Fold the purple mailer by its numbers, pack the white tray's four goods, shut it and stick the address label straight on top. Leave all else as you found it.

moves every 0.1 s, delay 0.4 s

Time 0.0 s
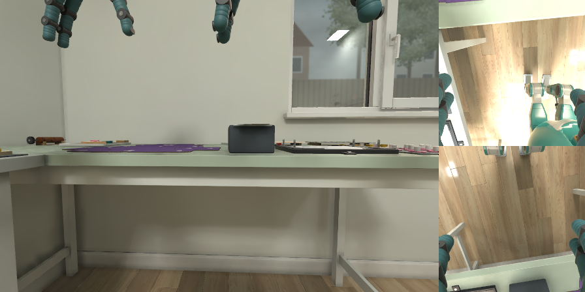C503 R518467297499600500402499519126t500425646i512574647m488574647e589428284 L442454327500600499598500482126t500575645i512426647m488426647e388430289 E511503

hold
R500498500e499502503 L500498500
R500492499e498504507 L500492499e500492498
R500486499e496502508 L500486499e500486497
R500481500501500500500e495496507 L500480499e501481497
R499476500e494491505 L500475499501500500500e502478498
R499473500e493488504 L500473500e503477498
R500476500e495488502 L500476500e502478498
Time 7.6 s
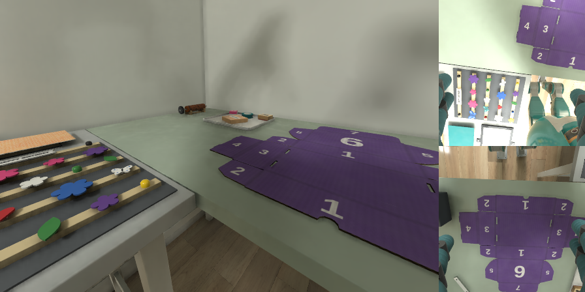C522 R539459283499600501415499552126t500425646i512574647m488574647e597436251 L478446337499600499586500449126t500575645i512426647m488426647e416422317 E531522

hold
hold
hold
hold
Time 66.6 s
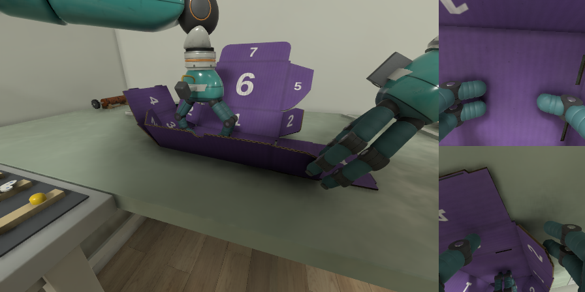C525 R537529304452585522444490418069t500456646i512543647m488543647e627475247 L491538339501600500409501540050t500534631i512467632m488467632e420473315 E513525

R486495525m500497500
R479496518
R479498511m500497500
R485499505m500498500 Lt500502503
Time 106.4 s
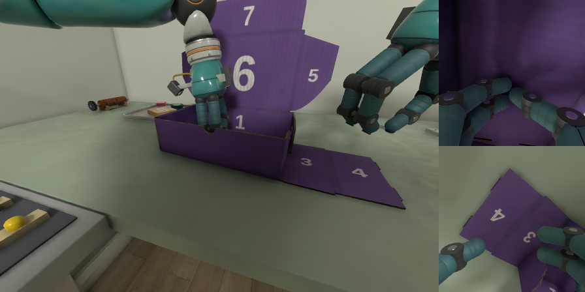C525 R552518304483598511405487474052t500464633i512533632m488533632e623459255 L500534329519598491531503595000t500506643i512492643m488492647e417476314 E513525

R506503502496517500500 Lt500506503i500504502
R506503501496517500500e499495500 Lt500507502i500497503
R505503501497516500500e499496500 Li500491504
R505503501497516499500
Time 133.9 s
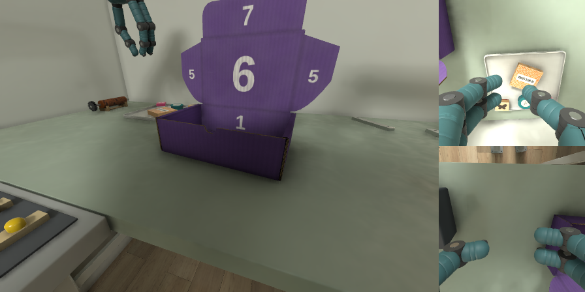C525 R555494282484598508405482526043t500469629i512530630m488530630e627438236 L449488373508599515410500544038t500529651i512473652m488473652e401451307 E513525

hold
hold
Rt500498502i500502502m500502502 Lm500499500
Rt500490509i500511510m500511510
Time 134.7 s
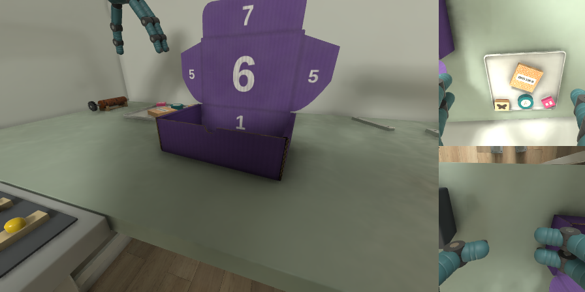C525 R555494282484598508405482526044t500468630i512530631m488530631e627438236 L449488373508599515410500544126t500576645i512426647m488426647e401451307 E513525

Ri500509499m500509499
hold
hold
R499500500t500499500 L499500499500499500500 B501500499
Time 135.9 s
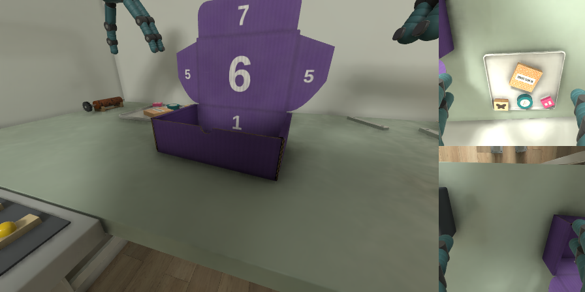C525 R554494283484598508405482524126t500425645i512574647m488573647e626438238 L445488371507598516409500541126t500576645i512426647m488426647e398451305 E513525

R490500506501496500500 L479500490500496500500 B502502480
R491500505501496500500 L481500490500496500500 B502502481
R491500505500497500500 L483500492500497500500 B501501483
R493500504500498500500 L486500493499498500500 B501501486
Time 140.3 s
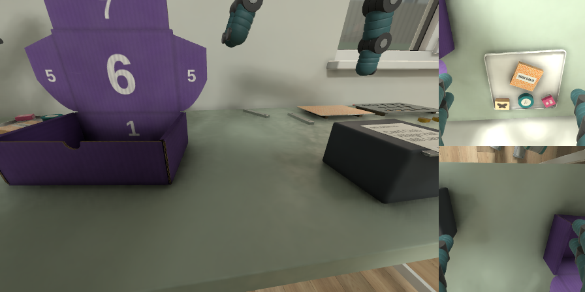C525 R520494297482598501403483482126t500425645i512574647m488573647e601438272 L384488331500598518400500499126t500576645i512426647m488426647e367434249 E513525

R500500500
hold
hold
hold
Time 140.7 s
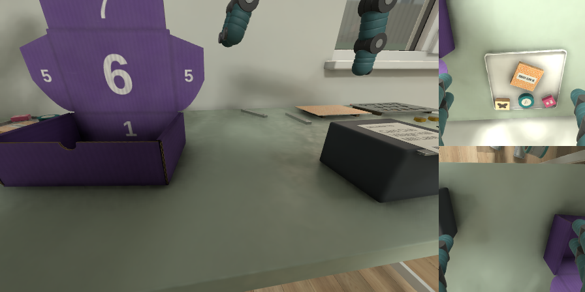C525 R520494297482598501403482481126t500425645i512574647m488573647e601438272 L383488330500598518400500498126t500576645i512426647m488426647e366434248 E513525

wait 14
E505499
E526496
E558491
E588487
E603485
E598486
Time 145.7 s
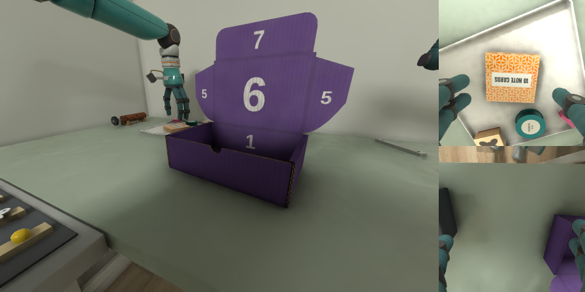C520 R554496274485598510409482537126t500425645i512574647m488573647e609440209 L460525401500600500435500576088t500553646i512448647m488448647e421454339 E546520

L500510500t500487500i500509500m500509500
Lt500498500i500501500m500501500
L500501500t500493500i500506500m500505500
Lt500504500i500497500m500497500
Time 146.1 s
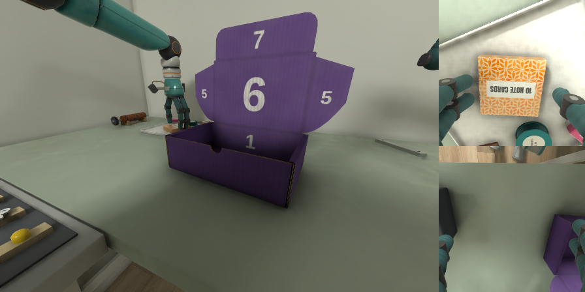C520 R554496274485598510409482537126t500425645i512574647m488573647e609440209 L460532401500600500435500576088t500555646i512450647m488450647e422457340 E546520

hold
Lt500499500i500504500m500504500
Lt500496500i500504500m500504500
Li500504500m500504500
Lt500501500i500505500m500505500
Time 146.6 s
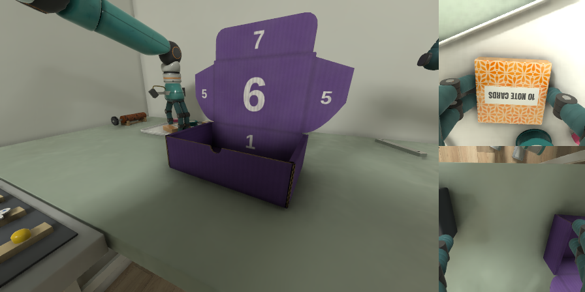C520 R554496274485598510409482537126t500425645i512574647m488573647e609440209 L460535401500600500435500576075t500546646i512454647m488454647e422458340 E546520

Li500500499m500500499
Lt500496500i500502500m500502500
Lt500490499i500504500m500504500
Lt500488499i500508500m500508500
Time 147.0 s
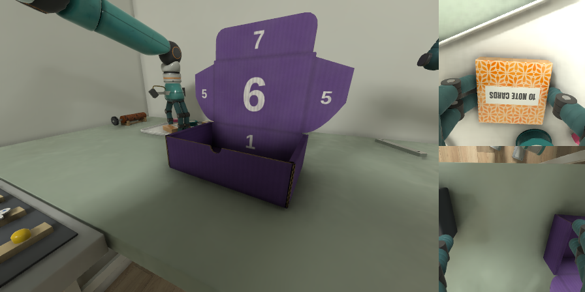C520 R554496274485598510409482537126t500425645i512574647m488573647e609440209 L460535401500600500435500576073t500546646i512456647m488456647e422458340 E546520

Lt500490499i500509499m500509499
L500497500t500489499i500512499m500511499
L500493500i500511499m500511499
L500486500
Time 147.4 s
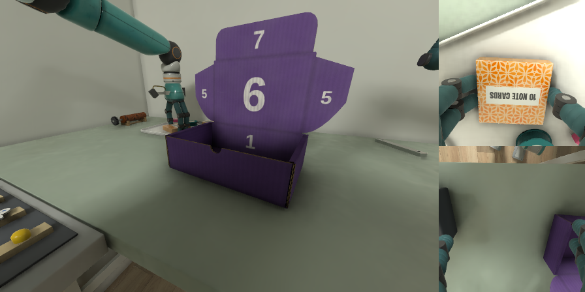C520 R554496274485598510409482537126t500425645i512574647m488573647e609440209 L460535401500600500435500576072t500545646i512457647m488457647e422458340 E546520

L500480500
L500478500
L500480500
L500488500
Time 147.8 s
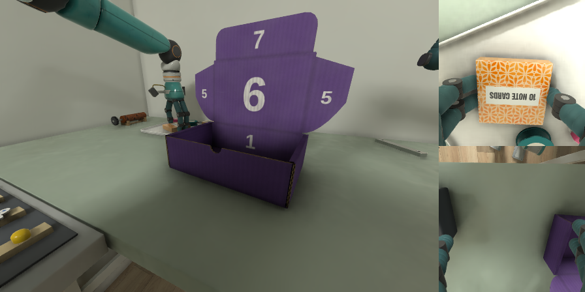C520 R554496274485598510409482537126t500425645i512574647m488573647e609440209 L460534401500600500435500576070t500545646i512458646m488458646e422457340 E546520

hold
hold
hold
L499489491500499500500
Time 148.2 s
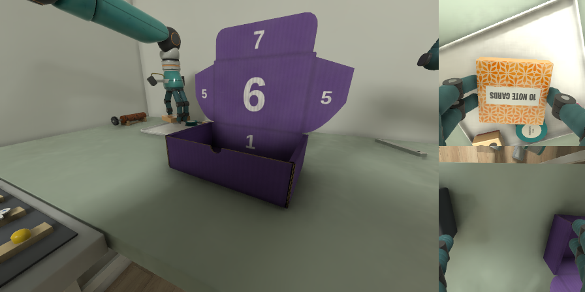C520 R554496274485598510409482537126t500425645i512574647m488573647e609440209 L460525401500600500435500576070t500545646i512458646m488458646e421454339 E546520

L498478481500497500500
L497470471500496500500
L497469462499496500500
L496475454499495500500
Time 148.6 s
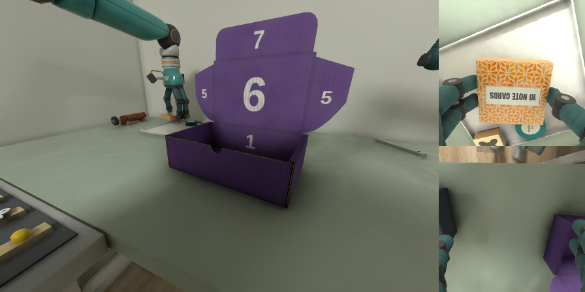C520 R554496274485598510409482537126t500425645i512574647m488573647e609440209 L460524401500600500435500576070t500545646i512458646m488458646e421454339 E546520

L497485449499495500500
L502494447499495500500e478484474
L510500448499495499500e483491480
L524503454499495499500
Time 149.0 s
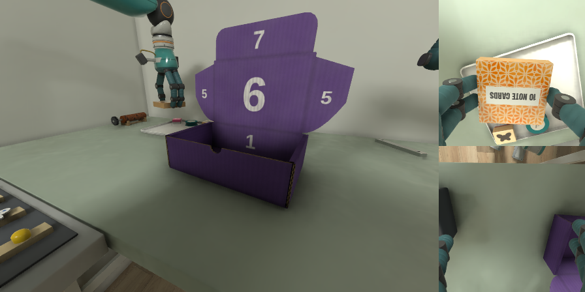C520 R554496274485598510409482537126t500425645i512574647m488573647e609440209 L459511387500600500430499572070t500545646i512458646m488458646e412446332 E546520

L534503459499495500500
L541504464499496500500
L544504467499496500500
L545504468500496500500
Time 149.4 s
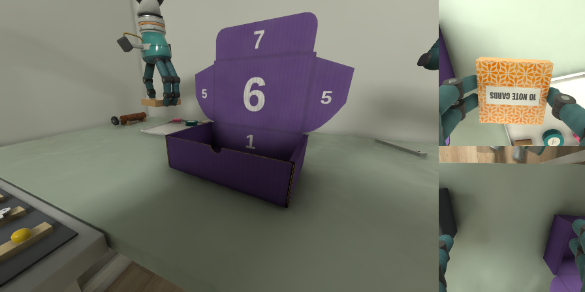C520 R554496274485598510409482537126t500425645i512574647m488573647e609440209 L460509367500600500426500567070t500545646i512458646m488458646e402438321 E546520

L544504467500496500500
L544503467499495499500
L544505468499495499500
L540512471500496500500e541519524
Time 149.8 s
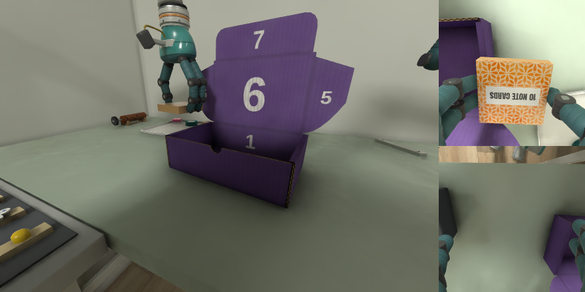C520 R554496274485598510409482537126t500425645i512574647m488573647e609440209 L479511348500600500421500561070t500545646i512458646m488458646e407441326 E546520

L534520475500497500500
L521531484
L508540494
L501538499
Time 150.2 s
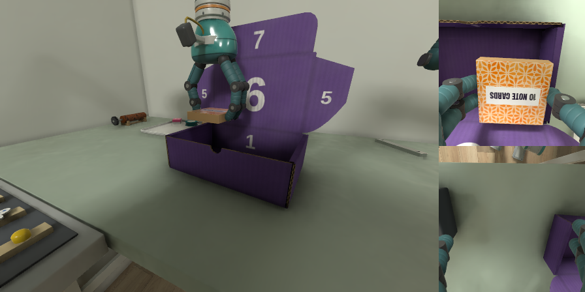C520 R554496274485598510409483537126t500425645i512574647m488573647e609440209 L499513334500600500417500556070t500545646i512458646m488458646e422450339 E546520

L500530500
L500521500
L500513500
L499506500
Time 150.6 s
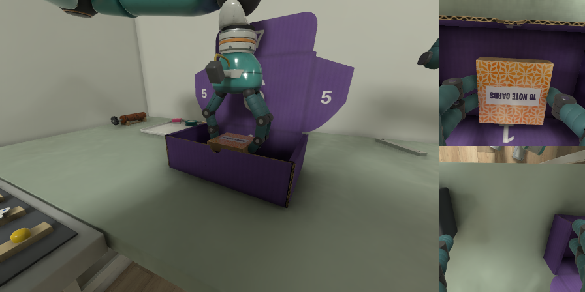C520 R554496274485598510409482537126t500425645i512574647m488573647e609440209 L506527328499600500416500554070t500545646i512458646m488458646e434458345 E546520

hold
hold
Lt500494500i500505500m500505500
Lt500499500i500500501m500500501
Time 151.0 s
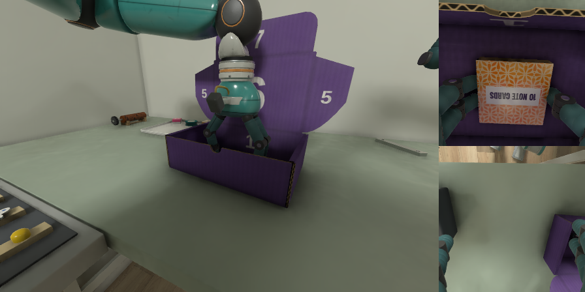C520 R554496274485598510409482537126t500425645i512574647m488573647e609440209 L506536328500600500416500554070t500545646i512458646m488458646e435462345 E546520

Lt500501500i500498500m500498500
Lt500503500i500497500m500497500
Lt500504500i500496500m500496500
Lt500506500i500492500m500492500
Lt500504500i500492500m500492500
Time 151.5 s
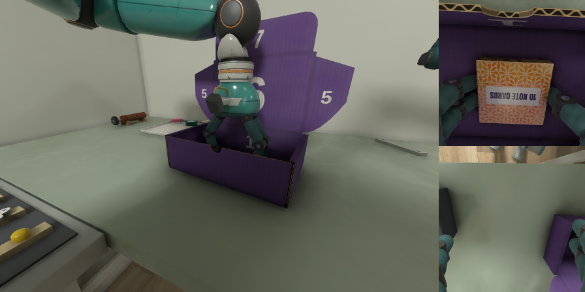C520 R554496274485598510409482537126t500425645i512574647m488573647e609440209 L506536328500600500416500554072t500546646i512457647m488457647e435462345 E546520

Li500493500m500492500
Li500495500
Li500497499m500497499
hold
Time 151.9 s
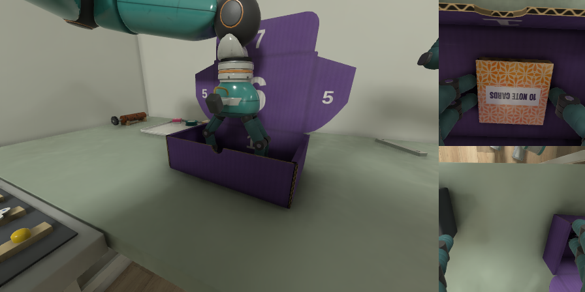C520 R554496274485598510409482537126t500425645i512574647m488573647e609440209 L506536328500600500416500554080t500550646i512453647m488453647e435462345 E546520

Li500501500m500502500
L500493500i500503500
L500484500
L500472501m500502500
L500461501
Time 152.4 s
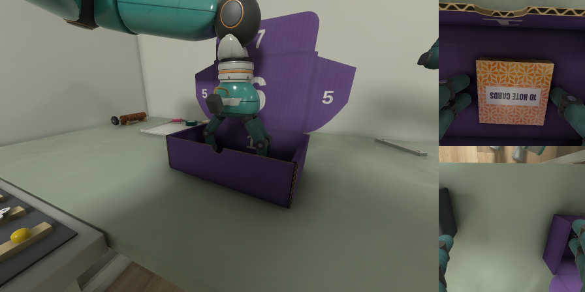C520 R554496274485598510409482537126t500425645i512574647m488573647e609440209 L506536328500600500416500554089t500552646i512446646m488446646e435462345 E546520

L495458505
L484462515500502500500
L474472525500504499500
L467486532501505499500
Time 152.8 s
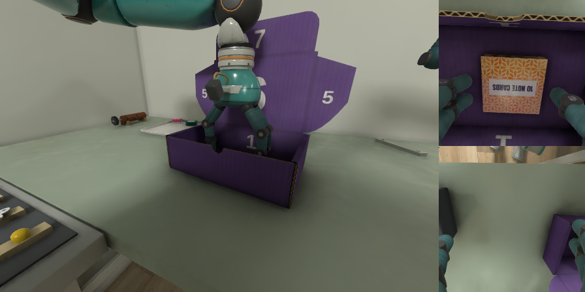C520 R554496274485598510409482537126t500425645i512574647m488573647e609440209 L506529328500600500416500554087t500552646i512449646m488448647e434460345 E546520

L464495535501506500500
L463497536501506500500
L463497536501506499500
L463497536501506499500
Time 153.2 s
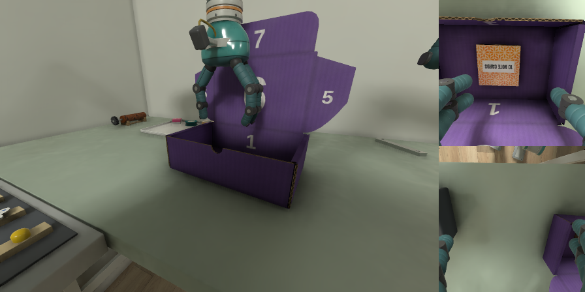C520 R554496274485598510409482537126t500425645i512574647m488573647e609440209 L501514333501600500417500556087t500552646i512449646m488449646e425451340 E546520

L464496537501506499500
L465497538501507500500
L470497540501507500500
L478498544501507499500
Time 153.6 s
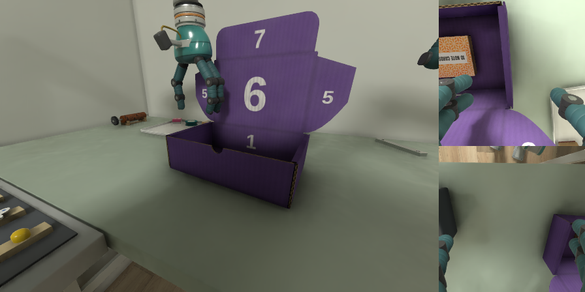C520 R554496274485598510409482537126t500425645i512574647m488573647e609440209 L484511350502600501423501563087t500552646i512449646m488449646e411443330 E546520

L489498548502508499500
L502499550502508499500
L510501550502508499500
L514504550502508499500e532521527
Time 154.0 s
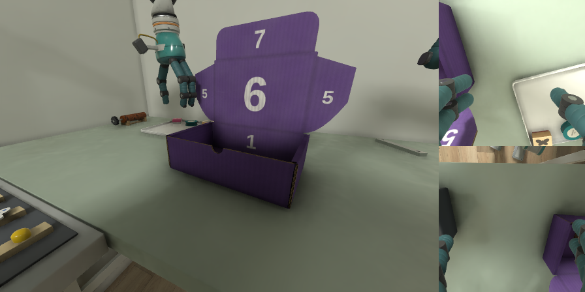C520 R554496274485598510409482537126t500425645i512574647m488573647e609440209 L469509367504600502429501571087t500552646i512449646m488449646e406439325 E546520

L513509549502507499500e535521525
L509512549502507499500
L503519546502507500500
L499521542502507500500
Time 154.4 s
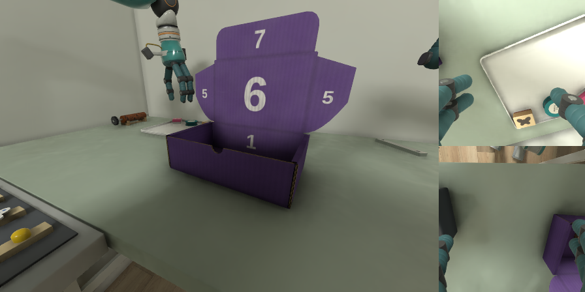C520 R554496274485598510409482537126t500425645i512574647m488573647e609440209 L468509389506600503438502579087t500552646i512449646m488449646e413446333 E546520

L497520535502506500500
L498515525502504499500
L499510515502503500500
hold
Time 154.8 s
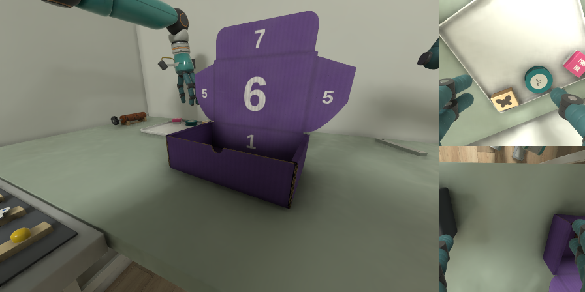C520 R554496274485598510409482537126t500425645i512574647m488573647e609440209 L471514410508600503447501585087t500552646i512449646m488449646e430456343 E546520

hold
hold
L500500501
hold
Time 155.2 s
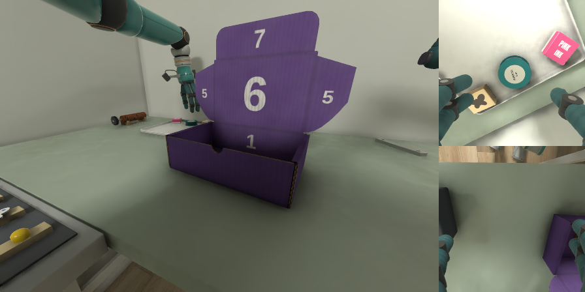C520 R554496274485598510409482537126t500425645i512574647m488573647e609440209 L470521422509599505454500589087t500552646i512449646m488449646e444463347 E546520

hold
L500507500t500493499i500509500m500509500
L500515501t500489499i500513500m500513500
L500519502t500490500
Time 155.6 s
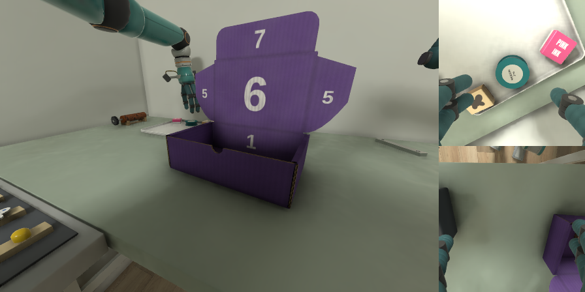C520 R554496274485598510409482537126t500425645i512574647m488573647e609440209 L470521422509599505454499589087t500552646i512449646m488449646e445463347 E546520

L500518501t500493500i500505500m500505500
L501517500t500506500m500501500
L500516500t500499500i500506500m500506500
L500514500i500501500m500501500
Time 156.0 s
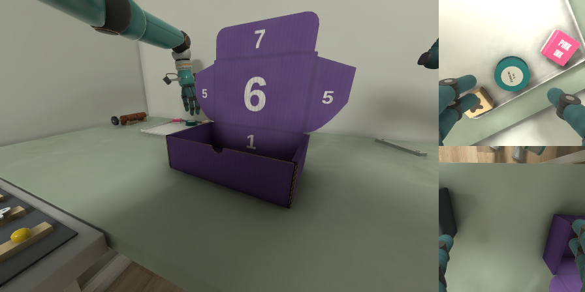C520 R554496274485598510409482537126t500425645i512574647m488573647e609440209 L470524422509599505454499589074t500546645i512456646m488456646e445465347 E546520

L500511500t500491500i500503500m500504500
L500506500t500497500i500499500m500499500
Lt500499500
hold
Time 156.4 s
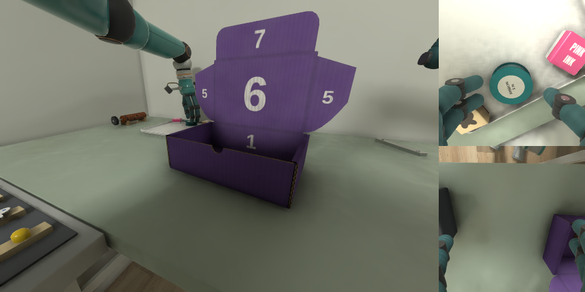C520 R554496274485598510409482537126t500425645i512574647m488573647e609440209 L470532423509599505454499589066t500544645i512462646m488462646e446469348 E546520

hold
Lt500496500i500504501m500504500
Lt500495500m500505500
Lt500495500i500505500m500505500
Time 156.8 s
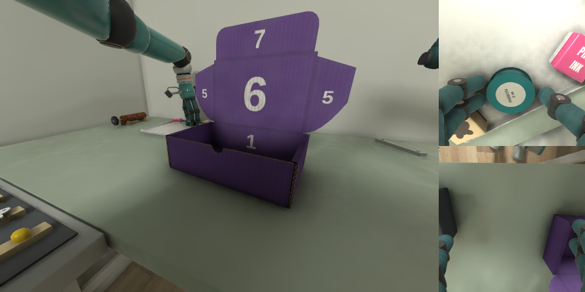C520 R554496274485598510409482537126t500425645i512574647m488573647e609440209 L470535423509599505454499589059t500539645i512463646m488463646e447470348 E546520

L500501501500500500500t500495500i500505500m500505500
Lt500495500i500505500m500505500
Lt500498500i500505500m500505500
Lt500501500i500505500m500499500
Lt500497500i500501500m500502500
Lt500492498i500503499m500505499
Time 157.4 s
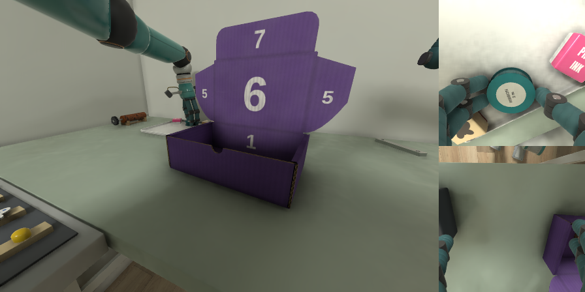C520 R554496274485598510409482537126t500425645i512574647m488573647e609440209 L470535423509599505454500589049t500533646i512467646m488468647e447470348 E546520

Lt500487497i500506499m500509498
Li500508499m500509498
L500497500i500509499m500510498
L500493501
L500486501
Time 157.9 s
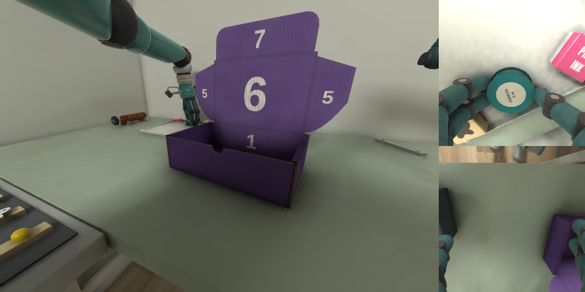C520 R554496274485598510409482537126t500425645i512574647m488573647e609440209 L470535423509599505454500589046t500532645i512468646m488469647e447470348 E546520

L500480500
L500478500
L500480500
L500488500
